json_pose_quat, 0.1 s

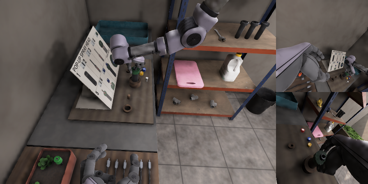R 364 -403 982, 0 0 -100, -87 -50 0, 43, tips 9 17 124, 23 75 125, 5 76 124, -12 42 56, -28 40 51. L 431 192 1230, -24 -88 -42, -97 26 0, 52, tips 15 -14 125, 23 -80 126, 5 -81 125, -11 -40 66, -27 -37 60. Base. Camera 409 322 1563, -7 -68 -73, -100 5 4
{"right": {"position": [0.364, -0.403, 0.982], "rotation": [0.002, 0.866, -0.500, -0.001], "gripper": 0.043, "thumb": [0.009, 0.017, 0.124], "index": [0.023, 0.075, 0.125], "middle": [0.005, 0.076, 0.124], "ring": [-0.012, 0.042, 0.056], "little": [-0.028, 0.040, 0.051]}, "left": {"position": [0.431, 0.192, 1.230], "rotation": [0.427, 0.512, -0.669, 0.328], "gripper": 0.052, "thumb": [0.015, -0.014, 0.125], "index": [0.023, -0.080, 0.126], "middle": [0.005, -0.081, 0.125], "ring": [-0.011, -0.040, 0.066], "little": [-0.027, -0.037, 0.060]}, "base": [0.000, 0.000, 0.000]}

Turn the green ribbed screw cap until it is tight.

{"right": {"position": [0.362, -0.401, 0.977], "rotation": [-0.001, 0.866, -0.501, -0.002], "gripper": 0.029, "thumb": [0.015, 0.044, 0.117], "index": [0.022, 0.062, 0.123], "middle": [0.005, 0.063, 0.122], "ring": [-0.012, 0.043, 0.056], "little": [-0.027, 0.039, 0.052]}, "left": {"thumb": [0.015, -0.013, 0.125], "index": [0.024, -0.080, 0.126], "middle": [0.005, -0.081, 0.126]}}
